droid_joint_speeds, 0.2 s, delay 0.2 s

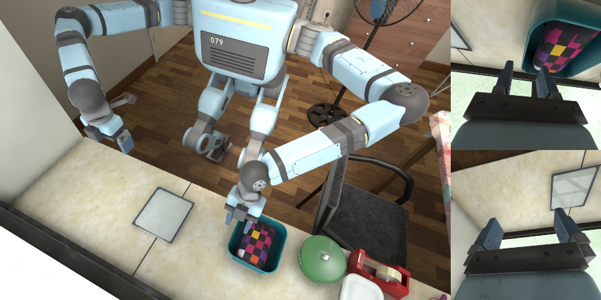R joints 98 26 -94 80 -83 91 -126, 686 -141 231, 0 0 -100, 0 100 0, 94. L joints 101 42 -115 92 -101 58 -125, 712 280 119, 38 -1 -92, 1 100 -1, 44. Torso joints 170. Camera 951 328 771, -56 -23 -80, -42 91 3

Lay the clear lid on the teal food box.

[-0.27, -0.15, -0.13, -0.21, -0.16, -0.28, -0.05, 0.00, -0.17, -0.48, 0.06, -0.44, 0.49, 0.23, -0.11, 0.86, 0.001]
